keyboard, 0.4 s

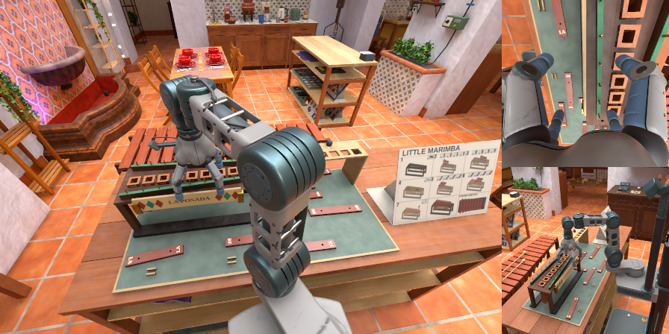R -149 451 435, 0 100 0, 60 0 80, 141, tips 0 -82 158, 79 0 158, 0 78 159, -78 0 158. Base. Head -8 43. Camera 723, 0 68 73, 100 0 0

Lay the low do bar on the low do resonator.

> d93 w17 q1 z19 index 4 0 -1 middle 0 4 0 ring -5 0 0
